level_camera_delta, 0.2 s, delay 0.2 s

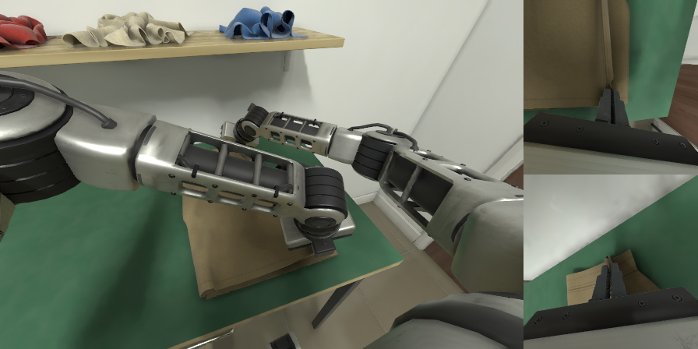R -113 374 572, -47 68 55, 88 42 23, 4. L 111 379 209, 20 95 24, 96 -23 13, 3. Base. Head -22 42. Camera 1216, 0 67 74, 100 0 0

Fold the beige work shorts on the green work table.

R500502501500500500497 L502504500500500500501 B500500500
